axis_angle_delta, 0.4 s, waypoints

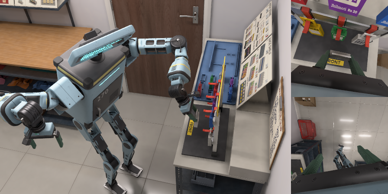R 220 -508 434, 0 -1 -100, -82 -57 1, 110. L 570 189 144, 47 18 -86, 34 -94 0, 58. Base. Camera 1097 -832 1448, -47 54 -70, 81 58 -10

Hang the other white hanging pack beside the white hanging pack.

right position: 0.0 0.0 0.0; rotation: 0.78 -0.61 -0.13 0.1
left position: 3.2 -7.0 -2.0; rotation: 0.74 0.01 0.67 0.1; gripper: 5.5
